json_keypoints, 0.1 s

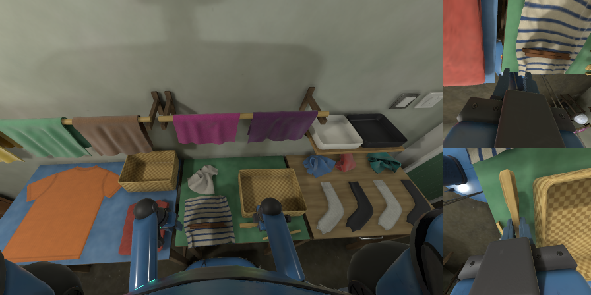R 311 -195 836, 0 0 -100, 100 0 0, 14. L 304 187 882, -5 -26 -97, 1 -97 26, 33. Base. Head -3 52. Camera 106 -4 1684, 62 -3 -78, -5 -100 0
{"right": {"points": [310.4, -194.8, 955.6, 293.9, -194.8, 835.5, 327.5, -194.9, 835.6]}, "left": {"points": [309.4, 217.4, 997.5, 303.9, 161.3, 888.4, 303.4, 212.0, 875.0]}, "base": [0.0, 0.0, 0.000], "head": [-0.053, 0.900]}

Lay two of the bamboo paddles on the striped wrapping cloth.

{"right": {"points": [311.8, -164.3, 957.2, 297.2, -163.5, 837.2, 326.9, -163.6, 837.2]}, "left": {"points": [309.3, 217.6, 997.5, 303.8, 161.4, 888.4, 303.3, 212.2, 875.0]}, "base": [-0.1, 0.0, 0.000]}
